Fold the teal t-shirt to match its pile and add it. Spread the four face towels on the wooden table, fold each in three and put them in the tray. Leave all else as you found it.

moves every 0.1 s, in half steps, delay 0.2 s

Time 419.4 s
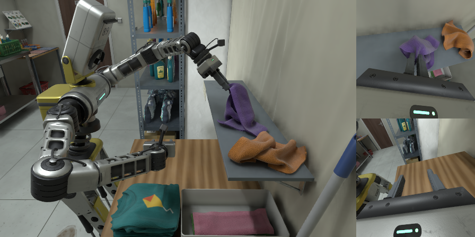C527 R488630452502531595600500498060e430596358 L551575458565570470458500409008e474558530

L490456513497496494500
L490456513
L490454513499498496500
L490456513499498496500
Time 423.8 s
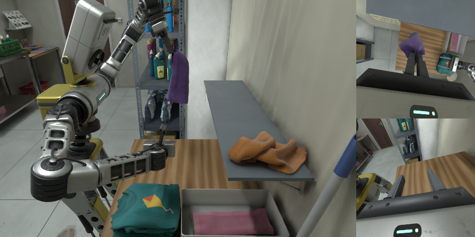C527 R488630452502531595600500498060e430596358 L497554509538592497494499400007e450538568

L476548513500498514500
L480544514502498514500
L483540510502496512500
L485534506501496510500
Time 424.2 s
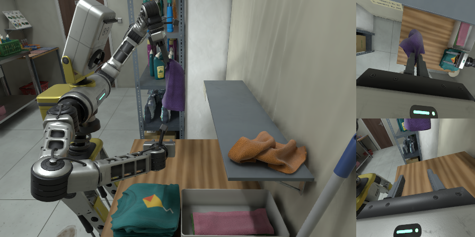C527 R488630452502531595600500498060e430596358 L492565512528596498496499400007e451541573

L489526505499498508500
L494514503
hold
hold
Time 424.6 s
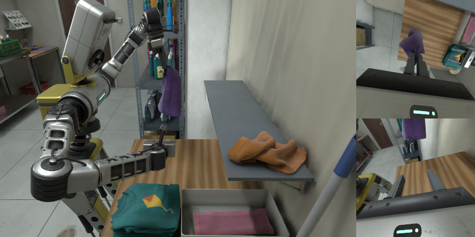C527 R488630452502531595600500498060e430596358 L489571514521598499498499400007e452544576

hold
hold
hold
hold
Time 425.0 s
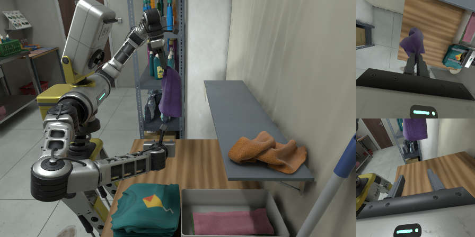C527 R488630452502531595600500498060e430596358 L489571514521598499498499400007e452545576

hold
hold
hold
hold
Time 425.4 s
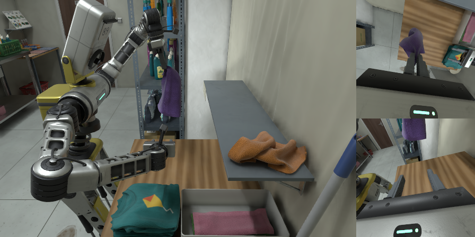C527 R488630452502531595600500498060e430596358 L489571514521598499498500400007e452545576

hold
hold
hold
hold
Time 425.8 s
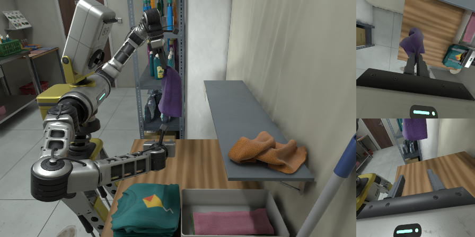C527 R488630452502531595600500498060e430596358 L489571514521598499498500400007e452544576

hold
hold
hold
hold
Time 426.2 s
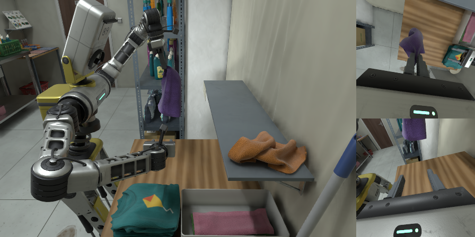C527 R488630452502531595600500498060e430596358 L489571514521598499498500400007e452544576

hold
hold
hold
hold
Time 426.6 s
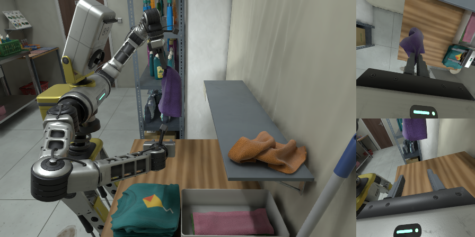C527 R488630452502531595600500498060e430596358 L489571514521598499498500400007e452544576

L500500500502506500500
L500500500502514502500
L500500500502520502500
L500500502502524502500
L500500500502530502500
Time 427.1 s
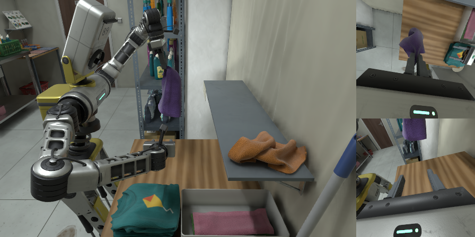C527 R488630452502531595600500498060e430596358 L489571514520598499491500400007e453545576

L500500500502534502500
L500500500502534502500
L500500502504534503500e502504502
L498502502504536503500e496498503
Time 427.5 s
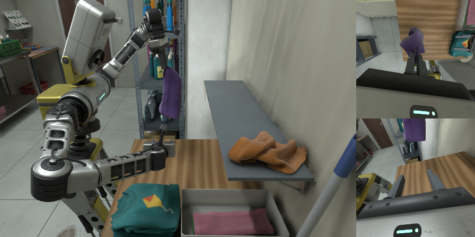C527 R488630452502531595600500498060e430596358 L489571514518598496469501405007e454547577

L498500502502536502500e492494503
L500500502501534504500
L500500500502534502500
R500500500 L500500500502534502500
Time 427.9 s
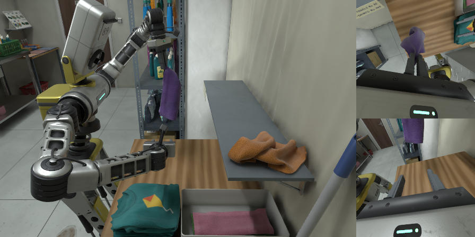C527 R488630452502531595600500498060e430596358 L489572514514599493445502417007e454547578

L498500502504534503500
L498500502504534503500e498498498
L498500500502534502500e492490499
L498498500501534504500
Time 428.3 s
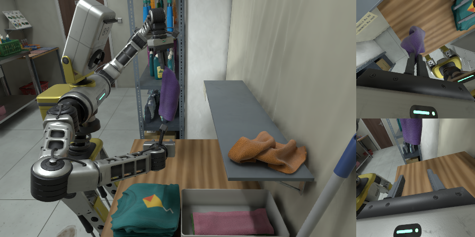C527 R488630452502531595600500498060e430596358 L488572514510599492425503433007e456549578

L500500502501534504500
L500502502502536502500e500498498
L500500502502536502500e492490497
L498498502504534503500
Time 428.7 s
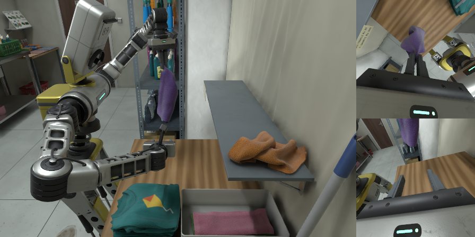C527 R488630452502531595600500498060e430596358 L488572515506599492412501452007e456548577

L498500500504534503500e499496494
L500502500502534502500e495492495
L498500502502534500500
L498498502502534500500e498494498
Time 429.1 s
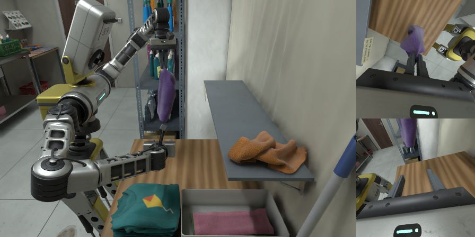C527 R488630452502531595600500498060e430596358 L488572515502600493402500479007e455547576

L500500502502534500500e494492497
L500500500500536498500
L500500500500536498500
L500500502502534500500e498496498
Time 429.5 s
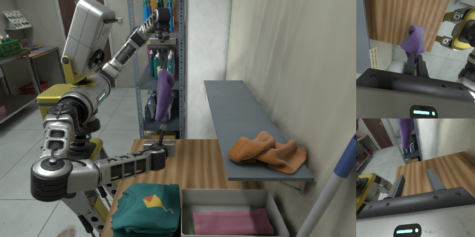C527 R488630452502531595600500498060e430596358 L488572515500600494400500505007e454545576

L500500502502534500500e490488497
L498500500500534498500
L498500502500534498500
L500500502502534498500e498498498
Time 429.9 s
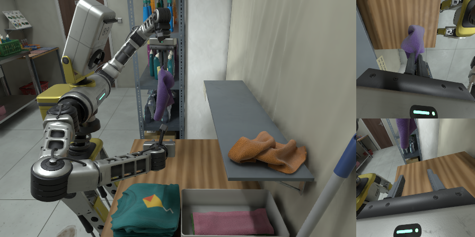C527 R488630452502531595600500498060e430596358 L488572515499600495405501531007e454545575

L500500502502534498500e493490495
L498498500502536500500
L498500502502536500500
L500502502500534498500e496496499
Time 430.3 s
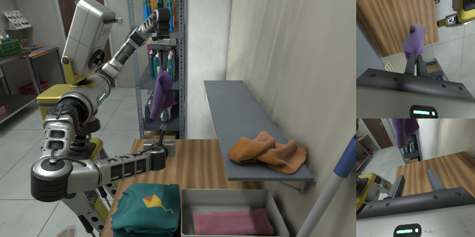C527 R488630452502531595600500498060e430596358 L487572516499600496416502554007e453544575

L500500500500534498500e488488498
L498498500502534498500
L498500500502534500500
L500500502502534500500e498498500
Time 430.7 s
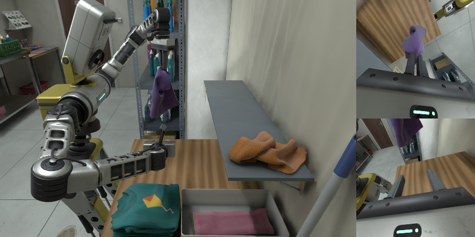C527 R488629452502531595600500498060e430596358 L487572516499600497433501574007e453544575

L500500502500534498500e490490499
L498500500500536498500
L498500500502534500500
L500500502502532500500e496496497
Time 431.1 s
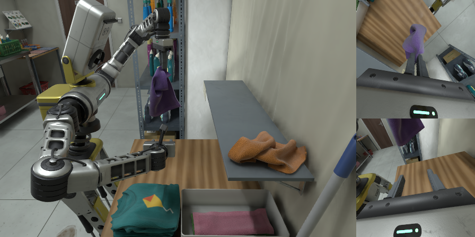C527 R488630452502531595600500498060e430596358 L487572516500600498454501589007e452543574

L500500500500528498500e488488498
L498498500500522498500
L498500500502516500500
L500500500502510500500
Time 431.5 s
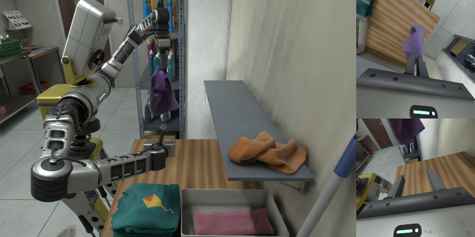C527 R488630452502531595600500498060e430596358 L487572516500600499474501596007e452542574

L500500500500504500500
hold
hold
hold
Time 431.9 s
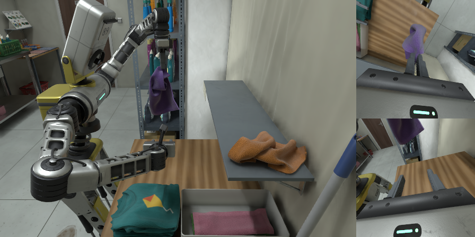C527 R488630452502531595600500498060e430596358 L487572516500600500482500598007e452542574

hold
hold
hold
hold
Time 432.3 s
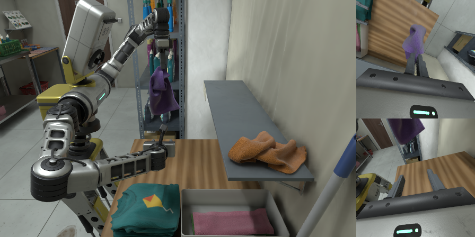C527 R488630452502531595600500498060e430596358 L487572516500600500482500598007e452543574

hold
hold
hold
hold
hold
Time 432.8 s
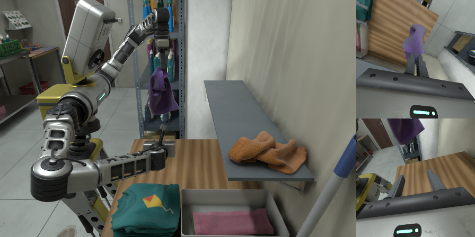C527 R488630452502531595600500498060e430596358 L487572516500600500482500598007e452543574

R509498509500498500500
R517496520502496500496
R526492530504494501500
R530490536506494501497
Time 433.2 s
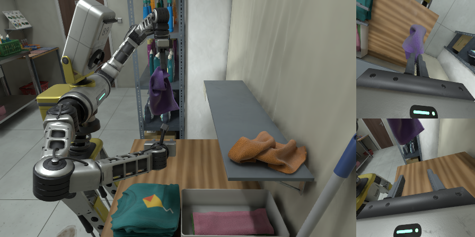C527 R489629453501531595600500499058e431596358 L487572516500600500482500598007e452543574

R533490543506492501500
R534490547506492501496
R534488551508492501500
R529488552508492501497e554506537
